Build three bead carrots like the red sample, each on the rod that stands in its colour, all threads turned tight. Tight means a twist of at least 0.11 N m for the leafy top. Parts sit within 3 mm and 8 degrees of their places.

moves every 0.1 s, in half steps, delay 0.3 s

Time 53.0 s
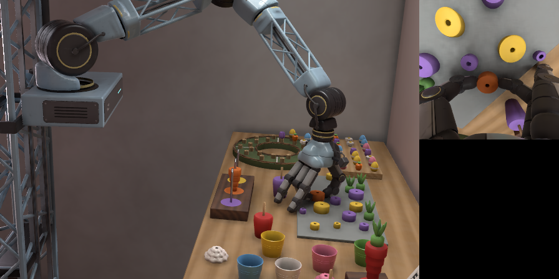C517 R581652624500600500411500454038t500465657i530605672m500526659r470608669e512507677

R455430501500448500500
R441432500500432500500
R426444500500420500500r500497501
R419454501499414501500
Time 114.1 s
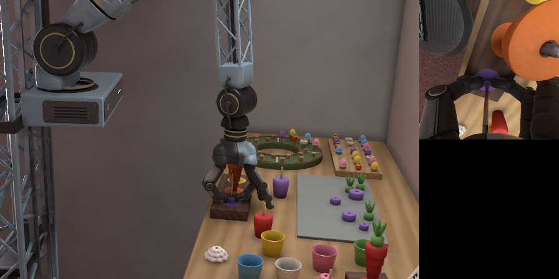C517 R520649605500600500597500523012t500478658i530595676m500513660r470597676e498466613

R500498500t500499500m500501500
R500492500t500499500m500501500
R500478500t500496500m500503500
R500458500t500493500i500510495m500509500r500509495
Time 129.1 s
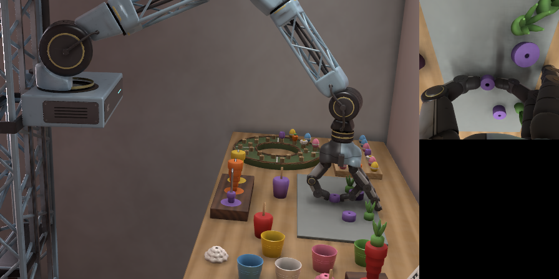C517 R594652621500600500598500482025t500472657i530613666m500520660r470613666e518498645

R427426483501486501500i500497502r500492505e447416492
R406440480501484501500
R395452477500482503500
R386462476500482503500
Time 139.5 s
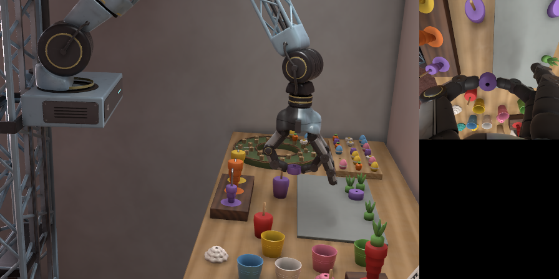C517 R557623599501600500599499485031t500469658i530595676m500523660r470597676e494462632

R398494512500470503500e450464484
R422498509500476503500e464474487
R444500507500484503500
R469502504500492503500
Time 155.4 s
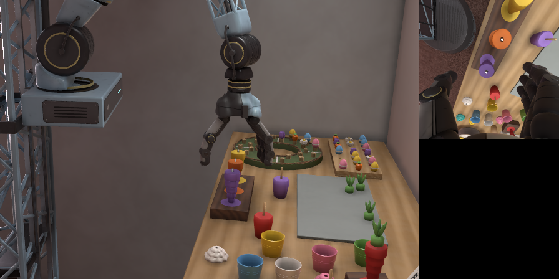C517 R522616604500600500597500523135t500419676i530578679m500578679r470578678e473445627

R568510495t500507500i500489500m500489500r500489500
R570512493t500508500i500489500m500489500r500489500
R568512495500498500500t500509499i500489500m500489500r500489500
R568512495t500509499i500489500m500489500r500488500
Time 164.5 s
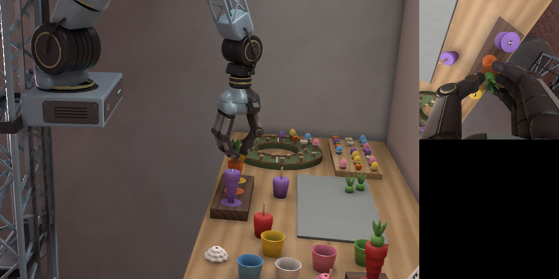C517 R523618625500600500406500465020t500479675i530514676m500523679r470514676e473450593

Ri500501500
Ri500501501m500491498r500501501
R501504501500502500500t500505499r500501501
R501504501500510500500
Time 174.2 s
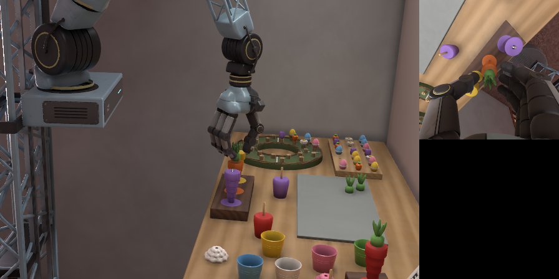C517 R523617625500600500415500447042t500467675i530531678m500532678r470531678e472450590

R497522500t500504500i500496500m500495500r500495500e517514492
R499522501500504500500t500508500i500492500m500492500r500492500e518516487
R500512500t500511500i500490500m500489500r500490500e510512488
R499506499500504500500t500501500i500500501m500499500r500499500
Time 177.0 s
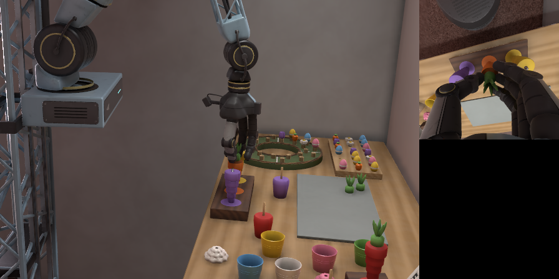C517 R522621625500600500542500591021t500478675i530516676m500523678r470516676e475446619

R503500500499614501500
R501500499500614500500
R501500499500612500500
R500500497499612501500
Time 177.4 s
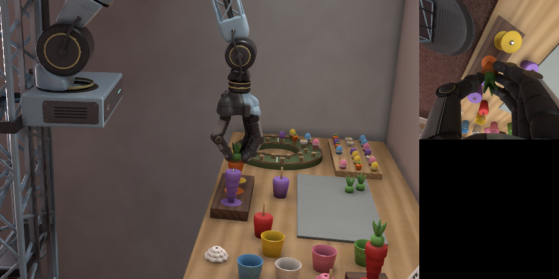C517 R522621625500600500594500533021t500478675i530516676m500523678r470516676e475446629

R501500499499612501500
R501500499497614500500
R500500497500614500500
R501500499500612500500
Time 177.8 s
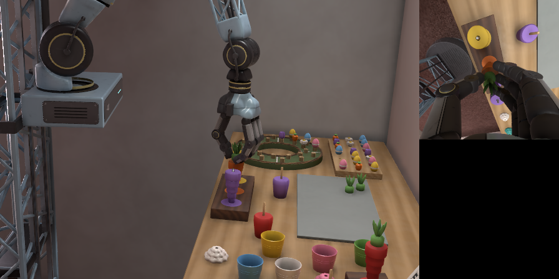C517 R523621625500600500584501446021t500478675i530516676m500523678r470516676e475447639

R500500497499612501500m500490497
R499500499499610501500e500518568
R499500499499610501500
R499500499500608500500
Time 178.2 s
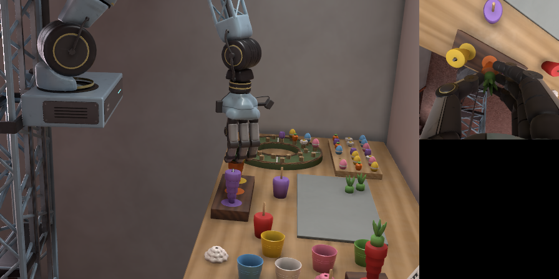C517 R523621625500600501520501402021t500478675i530516676m500522678r470516676e475449649

R497500500499608501500
R497500500499606501500
R497500500499604501500
R497500500500602500500
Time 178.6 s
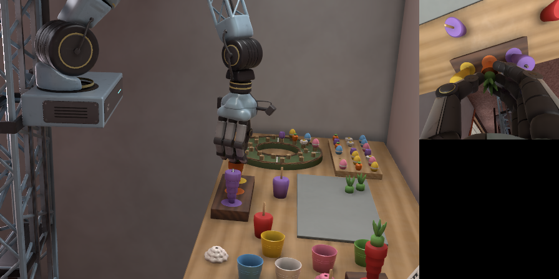C517 R523621625500600501446501416021t500478675i530516676m500522678r470516676e475453661

R497500500500600500500t500508498i500499500
R497500500499598501500e497532559
R499500501499598501500
R499500501499598501500
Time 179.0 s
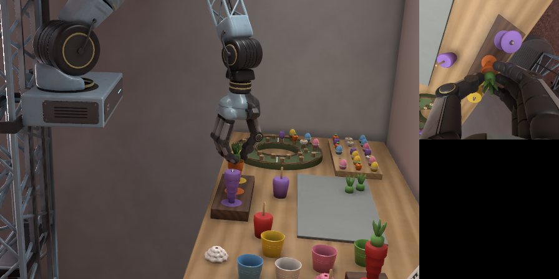C517 R523621625500600501403500475021t500478675i530516676m500522678r470515676e475458673

R499500501500596500500
R497500500500596500500e499534550
R499500501500574500500
R499500501500538500500
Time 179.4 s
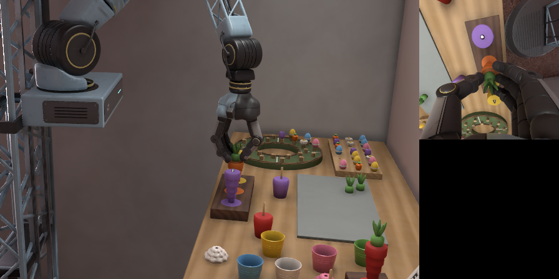C517 R523621625500600500409500542021t500478675i530515676m500523678r470515676e475464684

Rt500509497i500499500m500490497r500499500
hold
Rm500489497
Rt500505499m500495499
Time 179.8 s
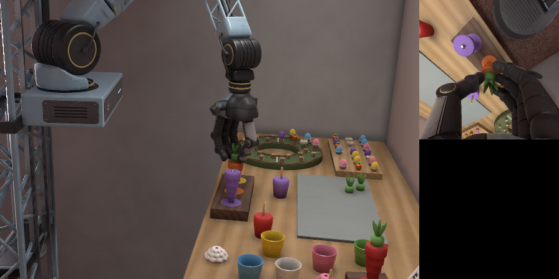C517 R523621625500600500435500576021t500478675i530515676m500522678r470515676e475470691

R500500500500496500500t500499500i500501500m500499500r500501500
R499498501500484500500m500501500
R499494501500468500500i500502500r500502500
R499488501500448500500t500499500i500502500m500501500r500502500
R499484499500430500500i500502500m500502499r500502500
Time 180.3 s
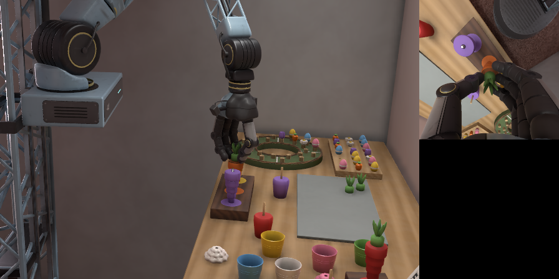C517 R523621625500600500434500575022t500478676i530514676m500523679r470515676e475470691

R499484501500416500500t500496499i500506500m500505499r500506500
R499488499500408500500t500493500i500510501m500506500r500509501
R500492500500404500500t500494500i500510501m500503500r500509501e494468454
R500496500500400500500i500507501r500507501
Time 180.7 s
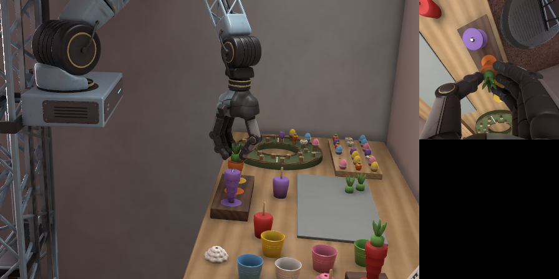C517 R523619625500600500413500549025t500476676i530516676m500524678r470517676e473464686

R500498500500398500500i500504501r500504501
R500500500500396500500
R501500499500396500500
R500500500500394500500
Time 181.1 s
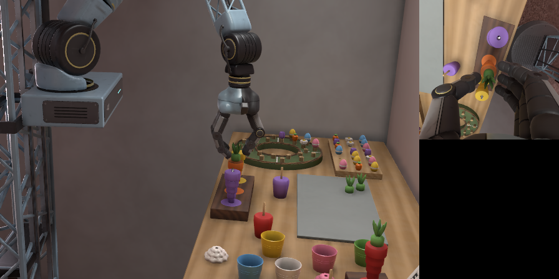C517 R522617625500600500401500484035t500470676i530526677m500529678r470526677e472457676

R500498500501394501500
R500498500503392500500
R500500500501392499500
R500500500501390499500
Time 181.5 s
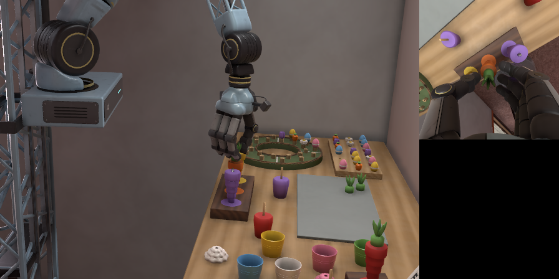C517 R522617625500600499438500422036t500470676i530528678m500528678r470528678e472452664

R499498501500388500500
R500498500500388500500e499488455
R500500500500388500500
R500500500501386501500
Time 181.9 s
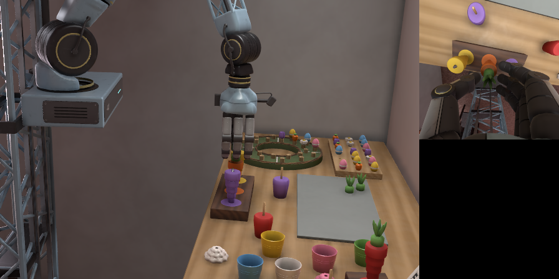C517 R522617625500600500500500400036t500470676i530528678m500528678r470528678e472448652

R499500499501386501500
R499500499501386499500
R499498501501386499500
R499498501500386500500
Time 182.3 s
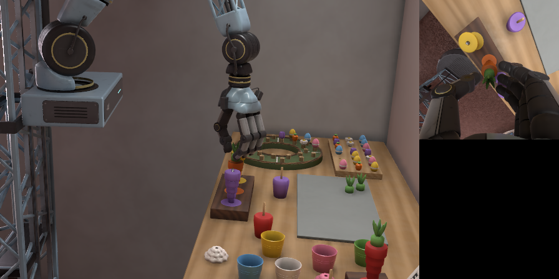C517 R522617625500600500579500438036t500470676i530528678m500528678r470528678e472446643

R500500500500386500500
R499500499501388501500
R500500497501388501500
R500500500500386500500
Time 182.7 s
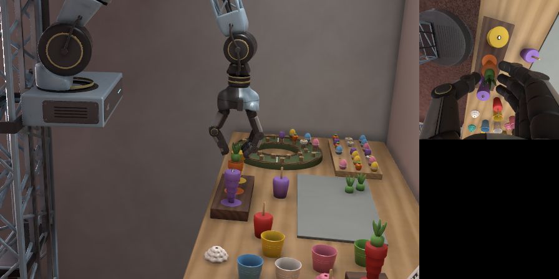C517 R522617625500600500599500515036t500470676i530528678m500528678r470528678e471444632

R500500500501386499500
R500500500501386499500e499502457
R500500497500388500500
R499500501500386500500
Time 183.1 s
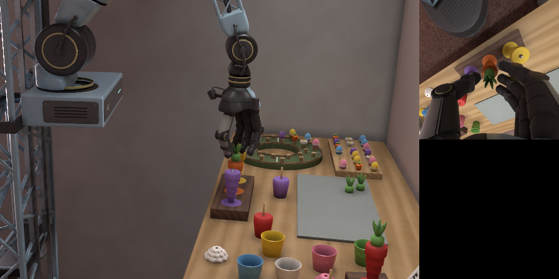C517 R522617625500600500558500581036t500470676i530528678m500528678r470528678e472444623

R500500500500386500500
R500500497500386500500
R501500499500388500500
R500500500500388500500
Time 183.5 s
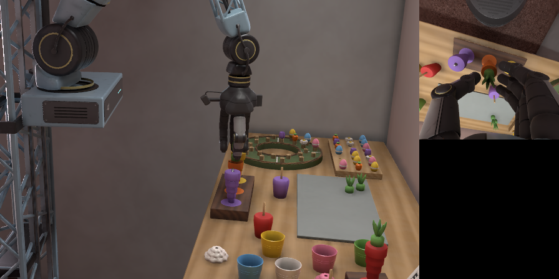C517 R522617625500600500481500598036t500470676i530528678m500528678r470528678e471444614

R499500499501386501500
R500500500501386501500
R500500500501386499500
R499500501501388499500
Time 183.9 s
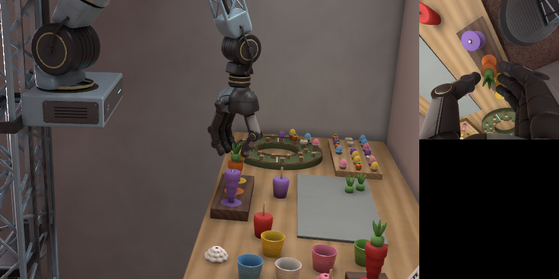C517 R522617625500600499416500555036t500470676i530528678m500528678r470528678e472446604

R500500500501390499500e501516448
R501500499500414500500
R500500500500456500500
hold
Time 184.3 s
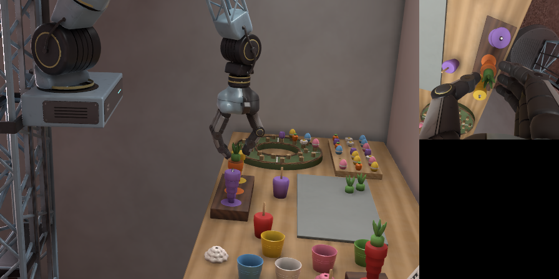C517 R522617625500600500401500487036t500470676i530528678m500528678r470528678e472449592

hold
hold
R503510500t500503500i500498500m500497500r500498500
R503520500t500505500i500494500m500493500r500494500e517518489
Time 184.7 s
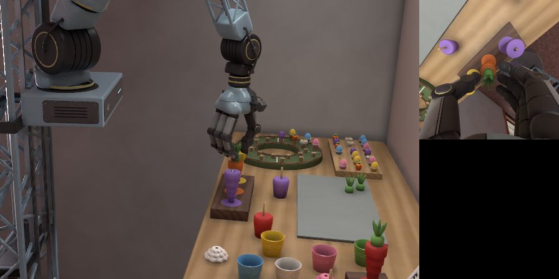C517 R522617625500600500419500441036t500470676i530528678m500528678r470528678e472451587

R503520500500504500500i500496500m500495500r500495500
R501512499t500505500i500496500m500495500
R500504500500504500500t500504500i500496500m500495500r500496500
Rt500504500m500499500
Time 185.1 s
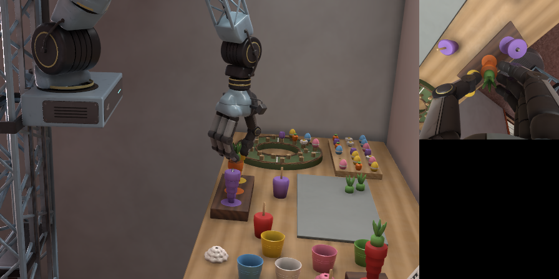C517 R523620625500600500419500442029t500472676i530525678m500525678r470525678e474452586

Rt500500501i500501500r500501500
Rt500503499i500500499m500497499r500501500
R500500500500508500500t500508497i500498499m500494498r500498499
R500500500500520500500t500511496i500496499m500493498r500495499
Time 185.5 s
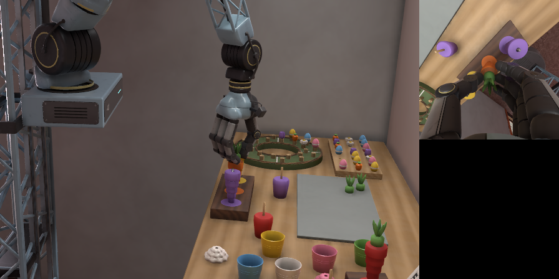C517 R523621625500600500417500444023t500476676i530521678m500523678r470521678e475454585

R499500499500554500500r500496499
R497500500500588500500t500510497i500497500m500492498r500497499
R497500500500608500500i500497500r500498500
R497500500499612501500m500491498r500498500
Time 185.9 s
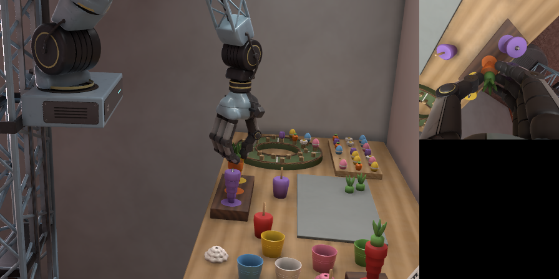C517 R523621625500600500412500452021t500478675i530519677m500522678r470519677e475453586

R499500501499614501500
R499500501500616500500t500510497i500499500m500490498r500498500
R499500501500614500500
R499500501500614500500i500499500m500489497
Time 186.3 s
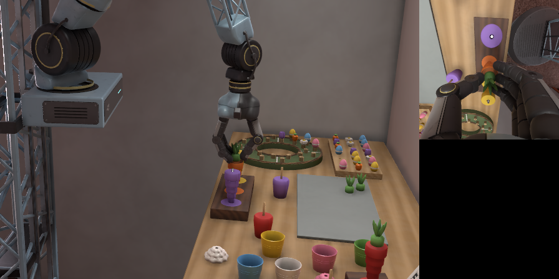C517 R523621625500600500403500524021t500478675i530516677m500522678r470516677e475450596

R500500503499614501500
R500500503499614501500t500509497m500490497
R500500503500614500500t500508497m500491497r500501500
R500500503499614499500i500501500
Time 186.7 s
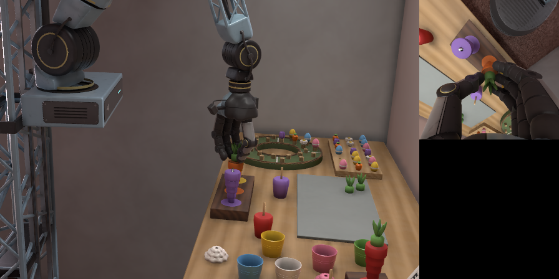C517 R523621624500600500451500587020t500479675i530515677m500523679r470515677e475448606

R501500501500614500500t500507497
R503500503499614501500t500507498
R504500502499614501500t500508497e502500558
R501500501499614501500t500510497i500499500m500490497r500499500
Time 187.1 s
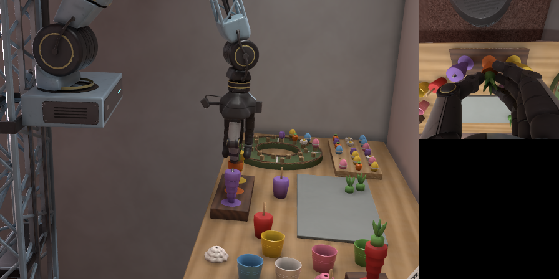C517 R522621625500600500529500596021t500478676i530515677m500522679r470516677e475446616

R501500501500614500500
R501502499499614499500
R503500500499616499500
R503502500499616501500t500508497m500491498
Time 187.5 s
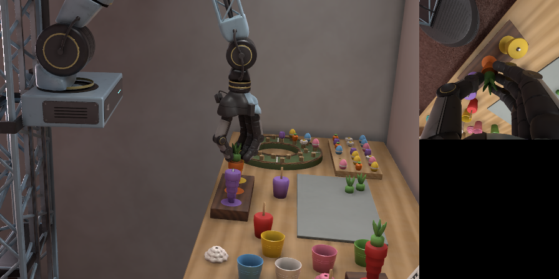C517 R522621625499600500589500546021t500478676i530515677m500522678r470515677e475446627

R501502499499614501500i500501500r500501500
R501500499500614500500t500507497
R501500499500614500500
R502500496500614500500e500512559
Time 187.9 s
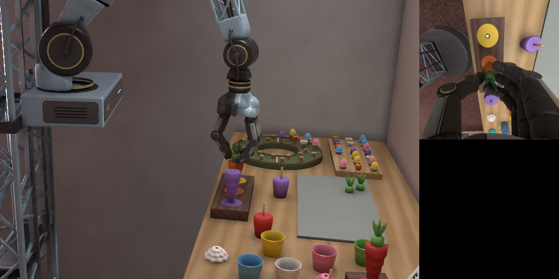C517 R522621625500600500597500476021t500479676i530515677m500522679r470515677e475447636

R500502497499614501500t500509497
R499502499499614501500t500510497i500499500
R499500499499612501500t500511497m500491497r500499500
R499500499499610501500
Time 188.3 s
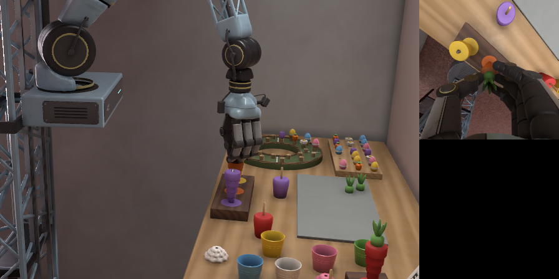C517 R523621625500600501550501414021t500477676i530516677m500521679r470516677e475448647

R499502499497608500500t500510497
R499502499500608500500t500508497i500501500m500492497r500501500
R497500497500606500500t500506498m500493498
R497502497499604501500i500502500r500502500
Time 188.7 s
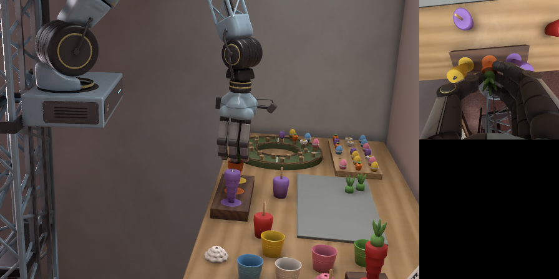C517 R523621625500600500464500407020t500478676i530515677m500522679r470515677e475452659

R497502500499602501500t500506498
R497502500499600501500t500507497m500492497e500532562
R497500500500600500500t500509497i500499500m500491497r500499500
R499502501500598500500t500510496r500498500
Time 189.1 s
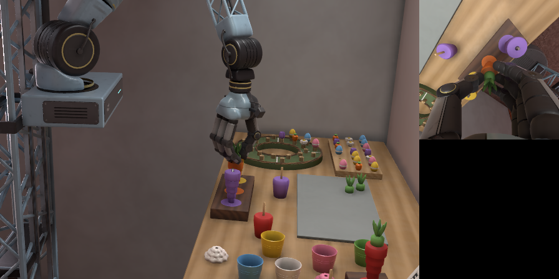C517 R523621625500600500410500456021t500478676i530516677m500522679r470516677e475456670

R497502500500596500500t500511496i500498500m500490497
R499500501499594501500e499536552
R499500501499594501500
R499500501500578500500t500510497
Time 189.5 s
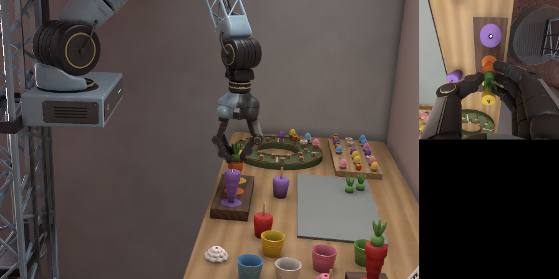C517 R523621625500600500403500524021t500478676i530516677m500522679r470516677e475462681

R499500501500542500500t500509497
Ri500501500
R499500501500500500500t500508497m500491497r500501500
hold
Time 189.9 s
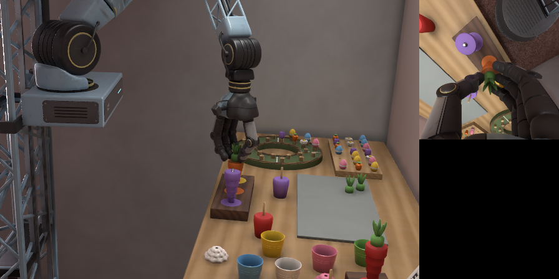C517 R523621625500600500433500574020t500478676i530515677m500522679r470515677e474469690

Rt500507498
Rt500504499m500495499
R500500500500494500500t500501500m500499500r500499500
R500500500500484500500t500500499m500501500r500499500e499500499
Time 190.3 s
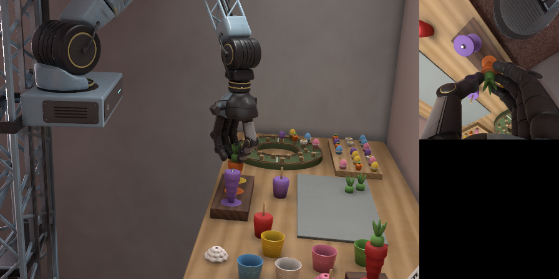C517 R523621625500600500434500575021t500478676i530516677m500522679r470516677e474469691

R499496501500468500500t500499500i500501500r500501500
R499490501500450500500i500502500m500501500r500502500
R497484500500432500500t500499500m500501500r500503500
R499486499501418501500t500496500i500505500m500505500r500505500
R500490500500408500500t500493500i500510501m500506500r500510501
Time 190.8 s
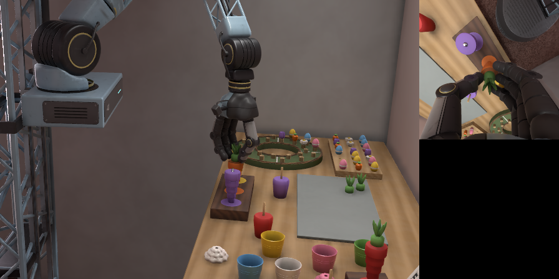C517 R523620625500600500427500568024t500476676i530516677m500523679r470515677e474469690

R501494501500404500500t500494500m500504499r500509501
R500496500500402500500i500507501r500507501e497468452
R500498500500400500500
R500500500500398500500
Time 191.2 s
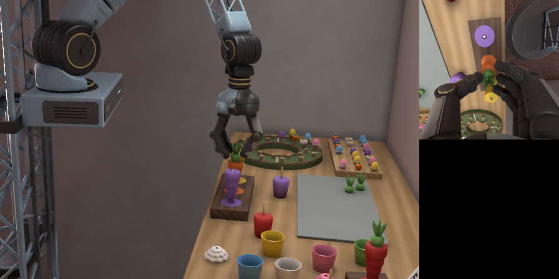C517 R522618625500600500402500520030t500473676i530521677m500527679r470521677e472461682

R500498500501398499500r500501500
R500498500503394500500i500501500
R500500500501392501500
R500500500500390500500e501482450
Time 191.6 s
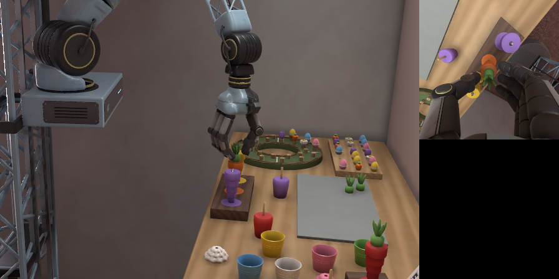C517 R522618625500600500409500459036t500470676i530527678m500529678r470527678e472455671

R500500500501390499500
R500498500501390499500
R499498499500392500500
R500498500500392500500
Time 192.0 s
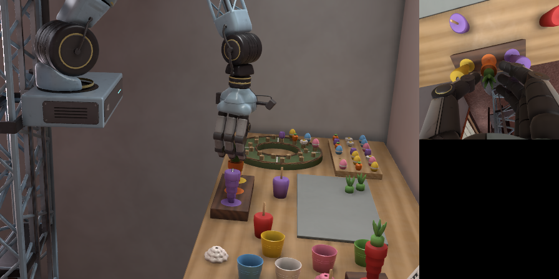C517 R522618625500600500470500404036t500469676i530528678m500529678r470528678e472450659

R499500501500390500500
R501500499501390499500
R499500499501390501500
R500500500501390501500
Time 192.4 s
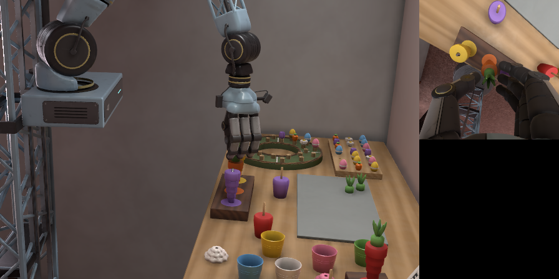C517 R522617625500600500546500411036t500469676i530528678m500529678r470528678e471447648

R500500500500390500500
R500498500501392499500
R497498500501392499500
R500500500501392501500
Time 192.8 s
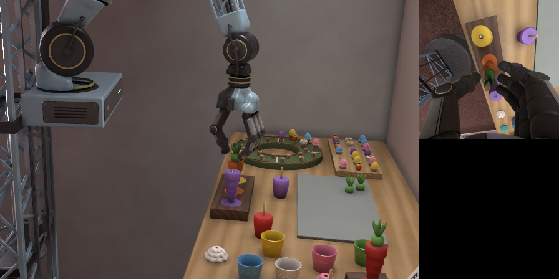C517 R522618625500600500595500470036t500469676i530528678m500529678r470528678e472445638

R500500500500390500500e503500462
R501500499500390500500
R499500499500390500500
R499500499500392500500
